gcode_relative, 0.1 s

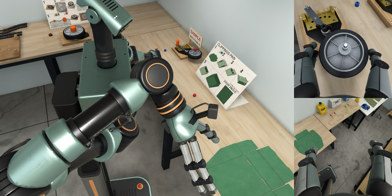R 277 -414 1569, 52 -44 -73, -47 -86 19, 126, tips 0 -75 146, 12 74 147, -12 74 147. L 379 809 925, 15 67 -73, 98 -21 1, 126, tips 0 74 145, 12 -73 147, -12 -73 147. Base. Camera 103 -652 2032, 9 69 -71, 99 -14 0

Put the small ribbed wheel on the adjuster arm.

T1 G91 G1 X0.4 Y0.2 Z0.0
T2 G91 G1 X0.6 Y-0.6 Z11.0 A0.0 B0.0 C0.0 S107.2
